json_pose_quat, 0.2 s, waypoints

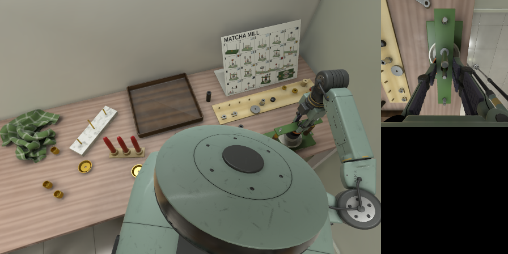R 546 -294 144, 0 0 -100, -90 -43 0, 32. Base. Camera 10 53 941, 50 8 -86, 14 -99 -1
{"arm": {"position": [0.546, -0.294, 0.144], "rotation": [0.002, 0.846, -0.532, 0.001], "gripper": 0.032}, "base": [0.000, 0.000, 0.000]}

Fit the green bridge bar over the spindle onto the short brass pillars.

{"arm": {"position": [0.546, -0.294, 0.143], "rotation": [0.002, 0.846, -0.532, -0.004], "gripper": 0.047}}
